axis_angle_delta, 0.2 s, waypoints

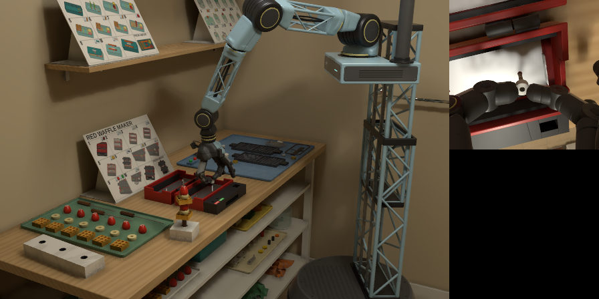R 664 165 61, -7 -9 -99, -68 -72 11, 9, tips 0 -19 158, 30 95 176, 0 13 160, -30 95 176. Camera 612 2224 825, 0 -96 -29, -100 0 0

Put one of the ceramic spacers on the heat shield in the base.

position: 0.0 -0.1 -0.6; rotation: 0.71 -0.71 -0.01 0.7; gripper: 0.0; thumb: 0.0 1.0 -0.5; index: 0.0 0.0 0.0; middle: 0.0 -1.4 -0.8; ring: 0.0 0.0 0.0
